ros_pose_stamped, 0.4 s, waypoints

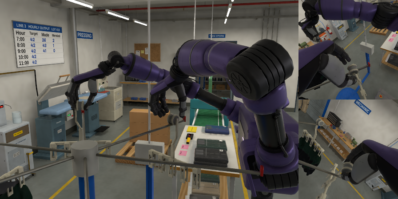R 1029 48 1567, 20 9 -98, 92 34 22, 40, tips 27 47 217, 37 115 220, 7 111 219, -22 108 213, -48 112 191. L 486 57 1566, -13 -26 -96, -88 47 0, 79, tips 26 -29 218, 37 -134 220, 7 -134 220, -22 -129 213, -48 -135 191. Camera 283 1303 1886, 25 -95 -20, -97 -26 0
right_pose: {position: {x: 1.0293, y: 0.0480, z: 1.5668}, orientation: {x: 0.568, y: 0.816, z: 0.095, w: 0.057}}
right_gripper: {position: 0.0402}
right_thumb: {thumb_x: 0.0267, thumb_y: 0.0468, thumb_z: 0.2173}
right_index: {index_x: 0.0374, index_y: 0.1150, index_z: 0.2196}
right_middle: {middle_x: 0.0070, middle_y: 0.1114, middle_z: 0.2189}
right_ring: {ring_x: -0.0217, ring_y: 0.1081, ring_z: 0.2128}
right_little: {little_x: -0.0484, little_y: 0.1123, little_z: 0.1910}
left_pose: {position: {x: 0.4860, y: 0.0573, z: 1.5660}, orientation: {x: 0.510, y: -0.848, z: 0.077, w: 0.124}}
left_gripper: {position: 0.0785}
left_thumb: {thumb_x: 0.0259, thumb_y: -0.0292, thumb_z: 0.2177}
left_index: {index_x: 0.0365, index_y: -0.1341, index_z: 0.2199}
left_middle: {middle_x: 0.0066, middle_y: -0.1337, middle_z: 0.2198}
left_ring: {ring_x: -0.0218, ring_y: -0.1292, ring_z: 0.2130}
left_little: {little_x: -0.0482, little_y: -0.1351, little_z: 0.1911}

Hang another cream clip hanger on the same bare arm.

right_pose: {position: {x: 1.0866, y: -0.0278, z: 1.5699}, orientation: {x: 0.638, y: 0.756, z: 0.113, w: 0.087}}
right_gripper: {position: 0.0256}
right_thumb: {thumb_x: 0.0282, thumb_y: 0.0631, thumb_z: 0.2131}
right_index: {index_x: 0.0361, index_y: 0.1033, index_z: 0.2165}
right_middle: {middle_x: 0.0069, middle_y: 0.1084, middle_z: 0.2173}
right_ring: {ring_x: -0.0217, ring_y: 0.1080, ring_z: 0.2129}
right_little: {little_x: -0.0483, little_y: 0.1131, little_z: 0.1911}
left_pose: {position: {x: 0.4718, y: 0.1111, z: 1.6050}, orientation: {x: 0.568, y: -0.810, z: 0.083, w: 0.116}}
left_gripper: {position: 0.0907}
left_thumb: {thumb_x: 0.0260, thumb_y: -0.0237, thumb_z: 0.2176}
left_index: {index_x: 0.0365, index_y: -0.1405, index_z: 0.2199}
left_middle: {middle_x: 0.0066, middle_y: -0.1401, middle_z: 0.2197}
left_ring: {ring_x: -0.0218, ring_y: -0.1412, ring_z: 0.2130}
left_little: {little_x: -0.0482, little_y: -0.1441, little_z: 0.1910}
